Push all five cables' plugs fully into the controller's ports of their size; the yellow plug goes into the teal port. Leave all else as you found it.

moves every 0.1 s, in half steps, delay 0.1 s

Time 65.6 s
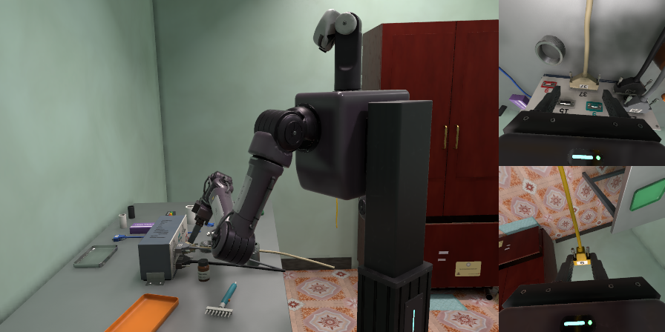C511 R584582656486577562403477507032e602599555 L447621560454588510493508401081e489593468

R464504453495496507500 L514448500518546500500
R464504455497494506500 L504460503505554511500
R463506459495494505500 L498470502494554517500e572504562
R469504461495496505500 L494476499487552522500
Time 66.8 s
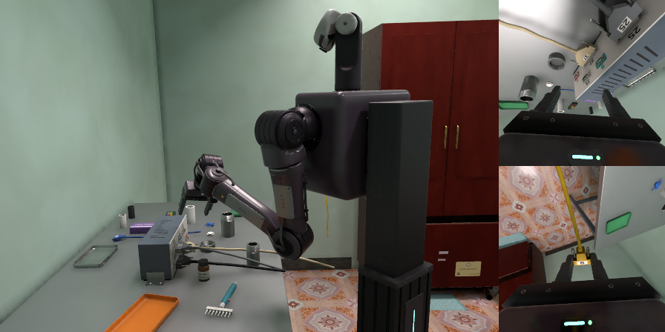C511 R566584635474579556405468501032e605600539 L446602561464583542409479464081e524599490

R501500496 L490484497481544524500e491500507
L492486499483538522500e491500509
L494490497485532518500e491500505
L496492497488524512500e492500501
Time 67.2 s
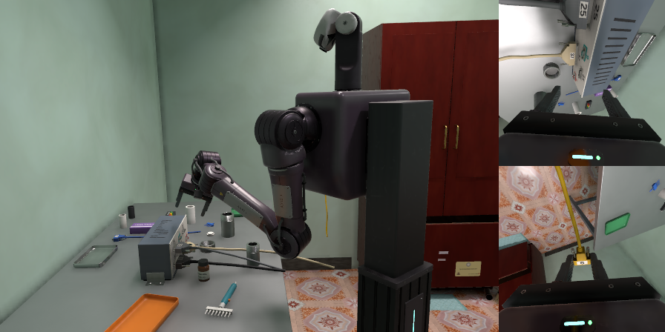C511 R566585634473579556406467501032e606600539 L444599561463583542409459500081e523599492

L498492498493516509500e494502499
L498496498497508506500e494502497
hold
hold
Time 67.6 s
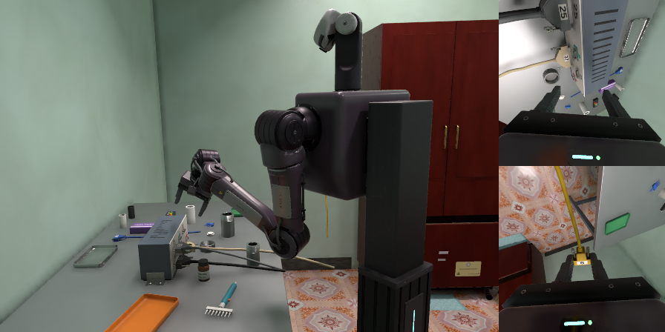C511 R566585634473579556405467501032e605600539 L443597561462583542413453515081e523599492

hold
hold
Le494502487
Le491504481
hold
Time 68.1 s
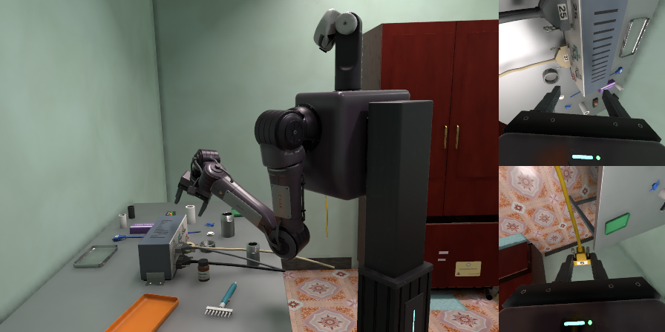C511 R566585634473579556405467501032e605600539 L443597561462583542413453514081e522599491

hold
hold
B500499502
B502497509
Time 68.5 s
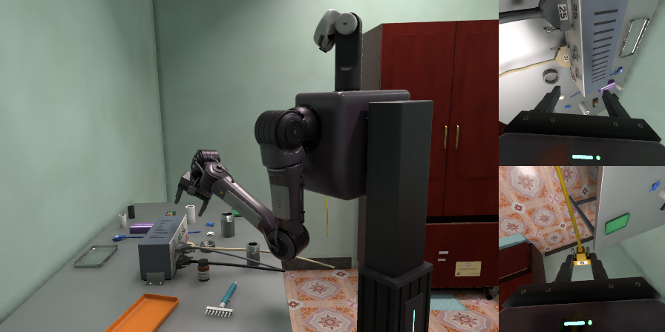C511 R566585634473579556405467501032e605600539 L443598560462583542413453514081e522599489

R502498498 B504493520
B505488531
B507484541
B509481550
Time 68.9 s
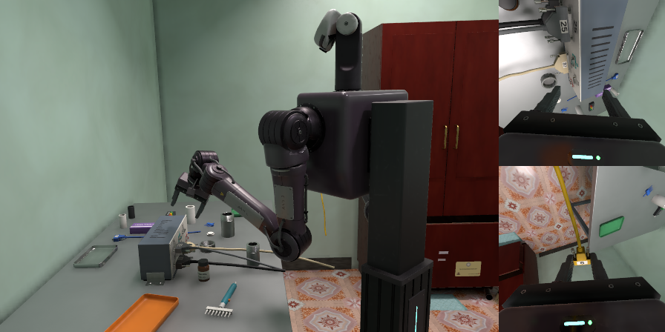C511 R558584636469579554406467494032e605600544 L441598554459583539412453508081e524600489

B510479558
B512477565
B513475570
B514473574
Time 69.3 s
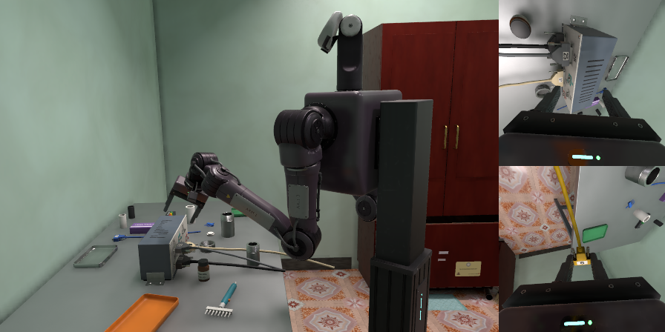C511 R538584641460579547408467477032e601600558 L438597539453583531412453492081e531599490

B514472577
B514472578
B514472576
B514473573
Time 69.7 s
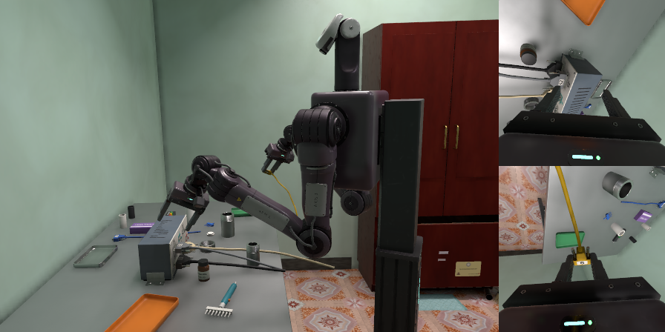C511 R511585642450579536416467456032e592600575 L438597519447583519417453471081e540599493

B513475570
B512477564
B510479557
B508482548
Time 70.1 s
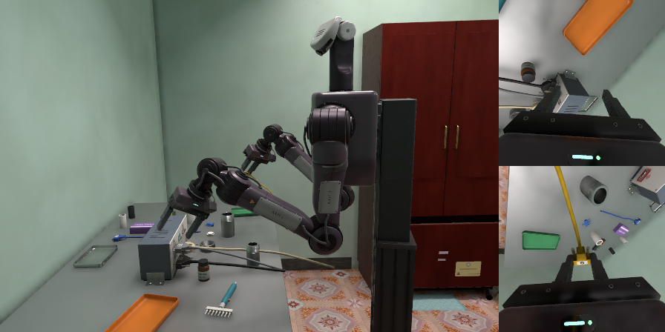C511 R488585637444579525427467439032e581600589 L442598502444583507424453455081e547599498

B507486539
B505490530
B503493519
B501497509
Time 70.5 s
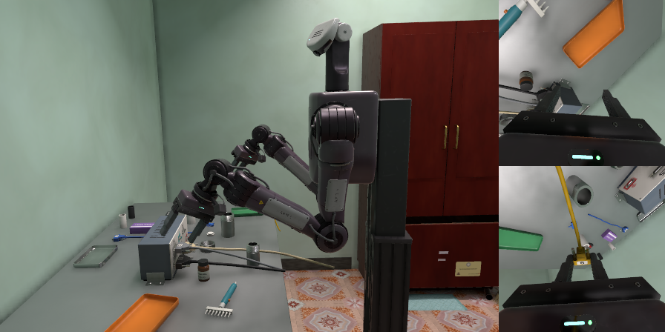C511 R476585632441579518435467432032e573600596 L446597493444583501430453446081e551599501

B500498506
B499495513
B498490524
B497486535
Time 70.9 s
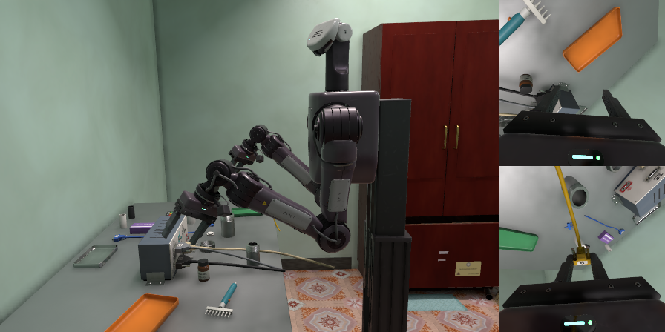C511 R474584630441579517437467429032e571600597 L448598489444583499432453444081e553599502

B497482545
B497479553
B496476560
B496474566
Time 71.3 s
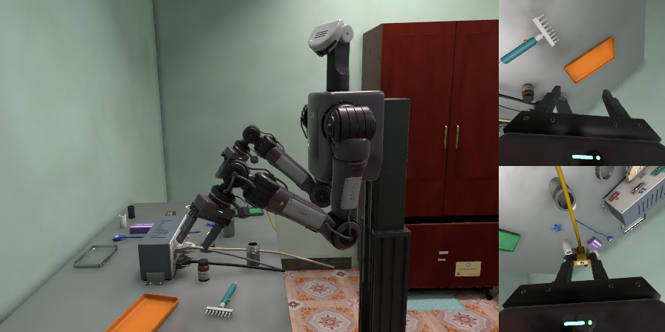C511 R465584622439579508448467421032e566600603 L460597479444583491441453435081e561599506

B496472572
B496470575
B496469578
L502498502 B496469578
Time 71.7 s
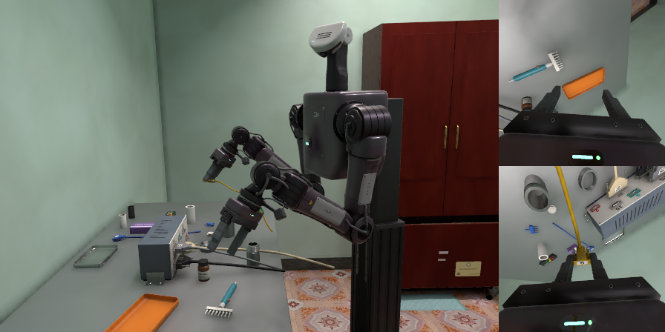C511 R453584607439579494467467411032e557600611 L480598467448583479457453423081e572599515

B495470577
B495471574
B496473570
B497475565
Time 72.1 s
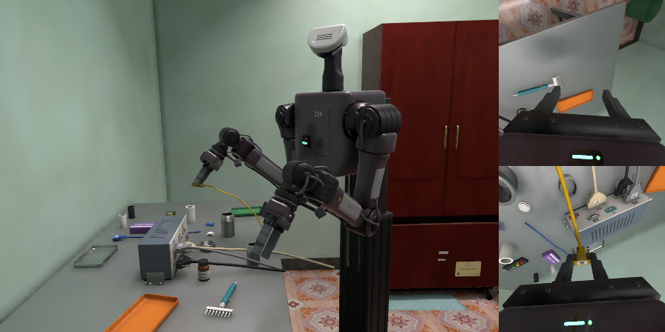C511 R445584589442579480488467406032e545600618 L504597459454583467476453415081e583599528

B497477558
B497480550
B497484541
B497488532
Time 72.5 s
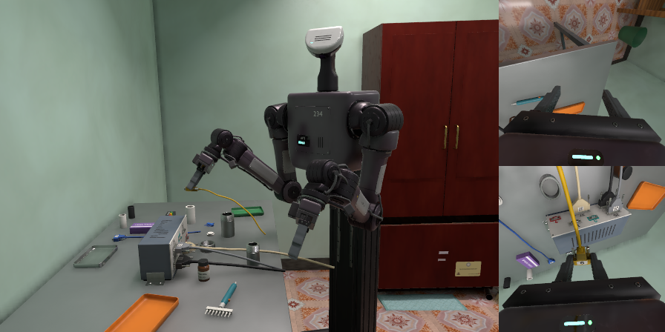C511 R442585575446579470505467406032e535600620 L522597457461583460491453412081e588599539

B498492521
B499496511
hold
hold
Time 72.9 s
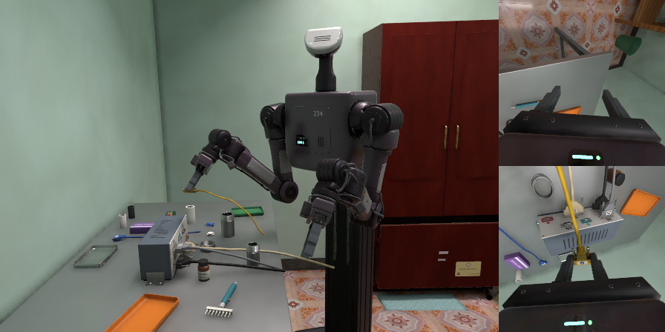C511 R442584571448579467510467406032e531600621 L529597457463583458496453412081e590599543

hold
hold
hold
hold
R507510495498500498500
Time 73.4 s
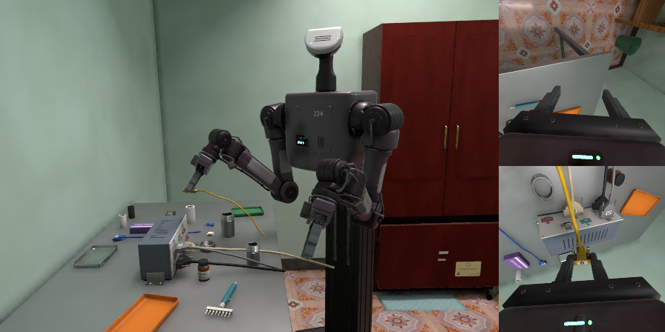C511 R442584571448579467510467406032e531600621 L529597457463583458496453412081e590599543

R514524488499500496500
R523544479497500494500
R530560472497500490500
R531570468499502490500
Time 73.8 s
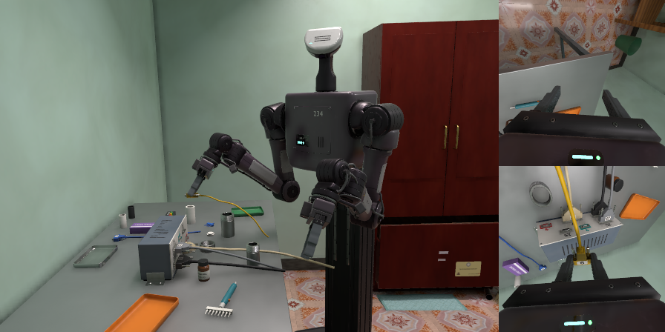C511 R444588569449580467509466406032e534599624 L529597457463583458496453412081e590599543

R527572463505502493500
R521568465517504496500
R512564469526506500500
R500562472534508503500
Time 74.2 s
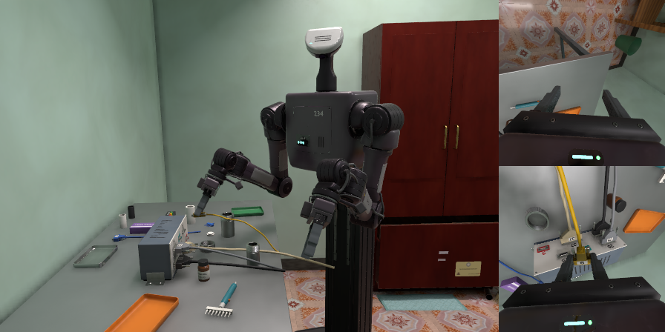C511 R450604561454584470505469405032e523598642 L529597457463583458496453412081e590599543

R492558473540510505500
R483544479533508507500
R478526485516504504500
R483514490504500501500
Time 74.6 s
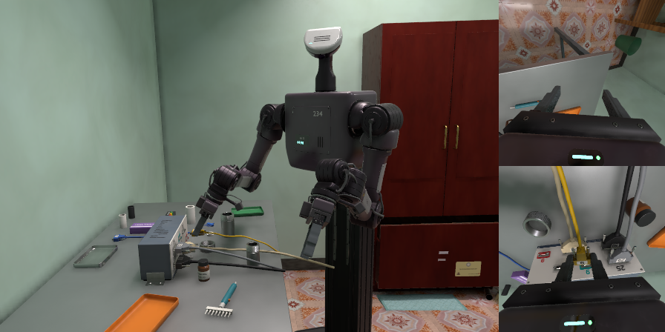C511 R448619554449586499498498400032e494591641 L528598457463583458496453412081e590600543

R489506494
R492502499
R498500500
hold
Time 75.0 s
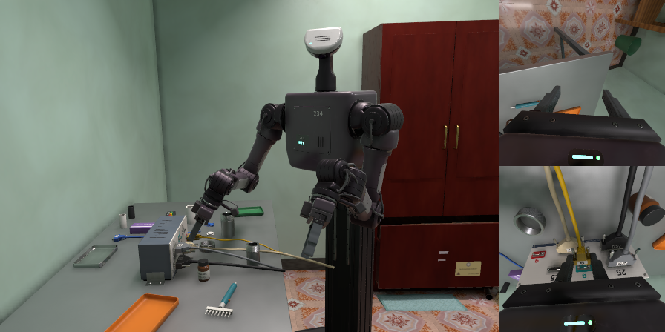C511 R445621552449586500498499400032e493591639 L529597457463583458496453412081e590599543

hold
hold
hold
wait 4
R494498501
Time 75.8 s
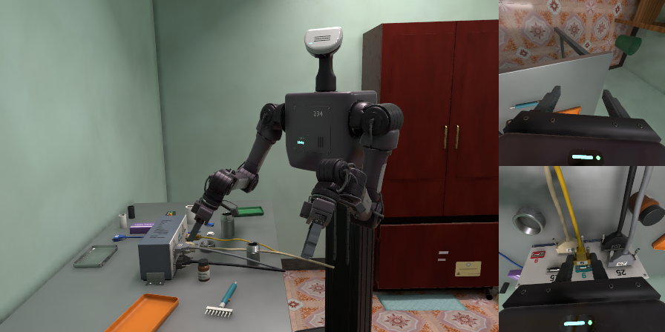C511 R445621552449586500498499400032e493591639 L529597457463583458496453412081e590599543

R484498502
R480498501
R480498501502500502500
R480496501501500504500
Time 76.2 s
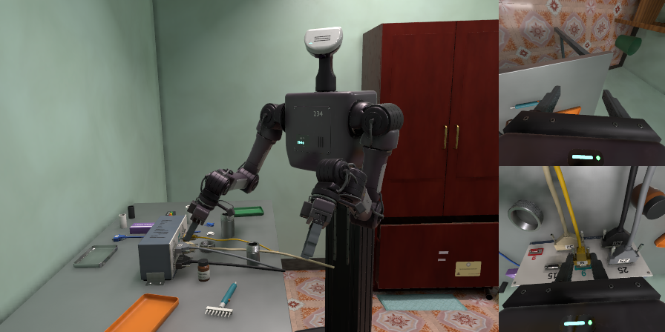C511 R441621552449586500499500400032e493592638 L529597457463583458496453412081e590599543

R473496502499500506500
R467496502
R465496501499502506500
R467496502499502508500
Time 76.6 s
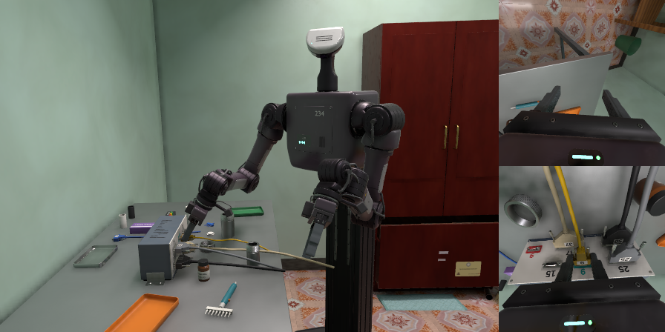C511 R440621552449586501499501400032e492591637 L530597457463583458496453412081e590599543

hold
R477496503497502506500
R490496503496502501500
R498498502
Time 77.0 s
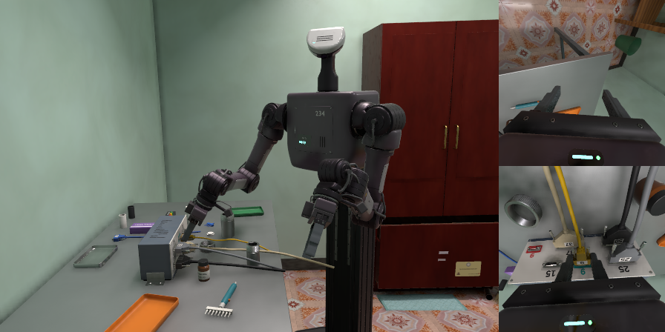C511 R440621552449586501499501400032e492591637 L529597457463583458496453412081e591600543

R504498503498500500500
R504498503
hold
hold
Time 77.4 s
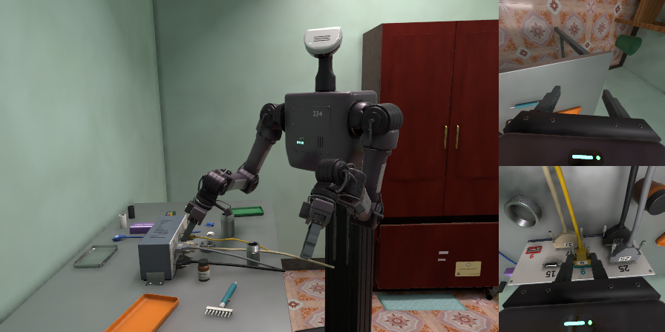C511 R440621552449586500499500400032e493592637 L528598457463583458496453412081e590599543

R502498502500502500512
hold
R504498503500500500500
hold
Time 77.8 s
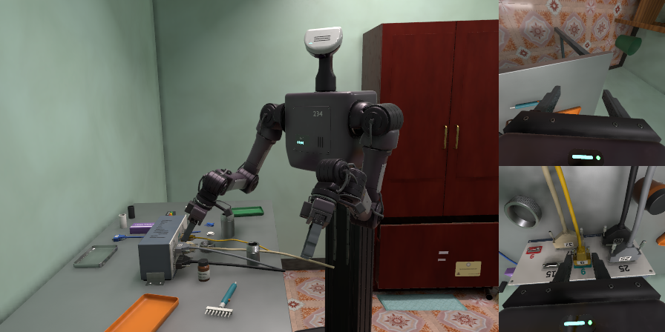C511 R440621552449586501498500400043e492592637 L528597457463583458496453412081e590599543

hold
hold
R504494499
R512482500
R522460501496500499500e517510490
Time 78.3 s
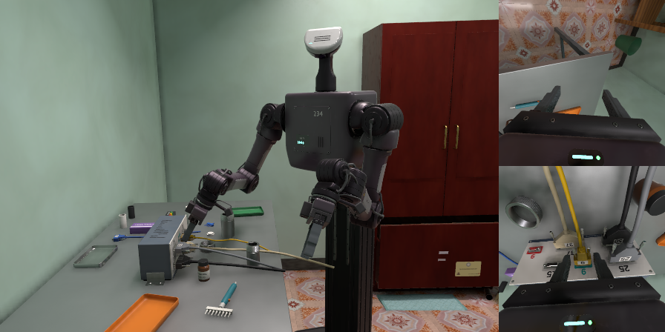C511 R440621552449586501498500400044e493592637 L528597457463583458496453412081e590599543

R529438506490498497500
R522432513479494491500
R501438522467490487500
R483446536465490489521e632532439
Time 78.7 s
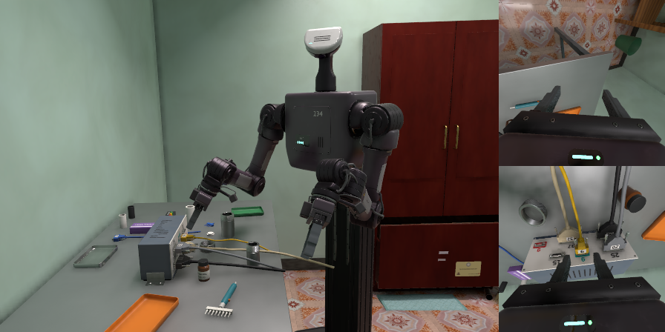C511 R445609553453588492501491400044e502596635 L529597457463583458496453412081e590599543

R454462554477494495500e594516422
R426478568492496499500e537504420
R411490572505498505500e488498442
R407496574511500508500e457496472
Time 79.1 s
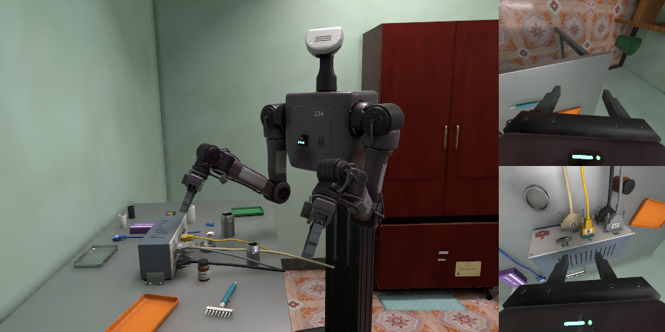C511 R438601563459587474505473404051e523600619 L529597457463583458496453412081e590600543

R405498576513500508500e443494490
R407496576515500508500e436492497
R407498574515500508500e433490505
R406506570513500508500
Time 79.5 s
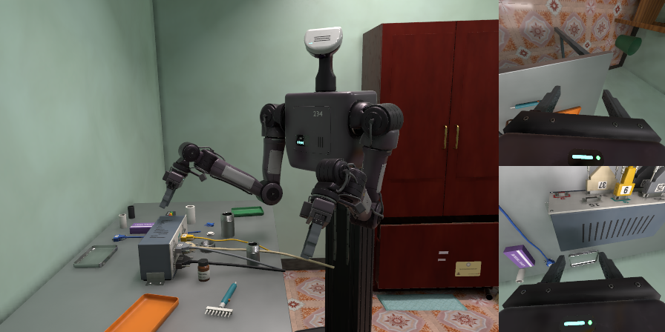C511 R415600581455587481507483402065e514599614 L528597457463583458496453412081e590600543

R404518563511500506500
R405528560511498506500
R406538554509498505500
R409548548508498503500
